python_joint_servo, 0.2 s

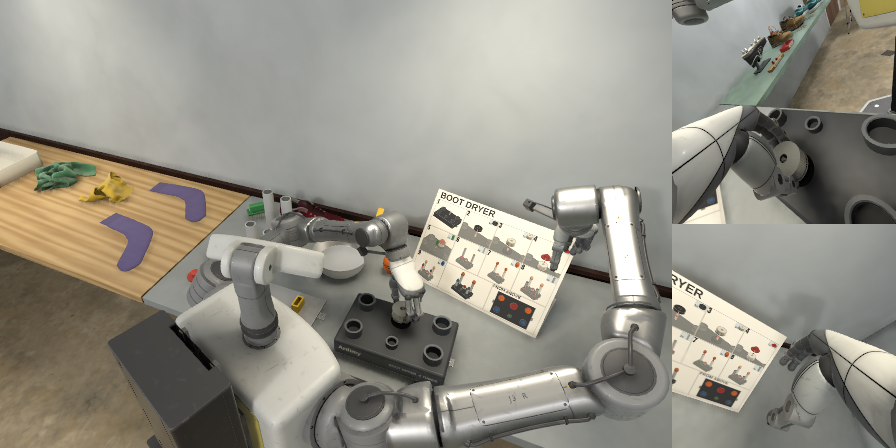R joints 94 68 -63 76 -100 80 -146, 721 -292 311, 0 0 -100, 100 -8 0, 69, tips 12 8 134, 26 93 135, 7 94 135, -11 43 71. L joints 63 37 -44 123 95 -80 -16, 479 -23 109, 0 0 -100, 31 95 0, 46, tips 14 -20 134, 26 -82 135, 7 -83 135, -11 -47 60. Torso joints 554. Base. Camera -201 -452 993, 57 56 -60, 70 -71 -1
right.servo_j([1.633, 1.187, -1.103, 1.334, -1.746, 1.400, -2.541])
right.gripper.move(0.069)
right.move_thumb(0.012, 0.008, 0.134)
right.move_index(0.026, 0.093, 0.135)
right.move_middle(0.007, 0.094, 0.135)
right.move_ring(-0.011, 0.043, 0.071)
left.servo_j([1.107, 0.645, -0.776, 2.139, 1.657, -1.389, -0.288])
left.gripper.move(0.046)
left.move_thumb(0.014, -0.020, 0.134)
left.move_index(0.026, -0.082, 0.135)
left.move_middle(0.007, -0.083, 0.135)
left.move_ring(-0.011, -0.047, 0.060)
torso.move(0.554)
base.move(0.000, 0.000, 0.000)

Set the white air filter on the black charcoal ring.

right.gripper.move(0.070)
right.move_index(0.026, 0.094, 0.135)
right.move_middle(0.007, 0.093, 0.135)
left.servo_j([1.093, 0.645, -0.784, 2.143, 1.642, -1.383, -0.295])
left.gripper.move(0.032)
left.move_thumb(0.013, -0.040, 0.130)
left.move_index(0.025, -0.073, 0.134)
left.move_middle(0.007, -0.072, 0.133)
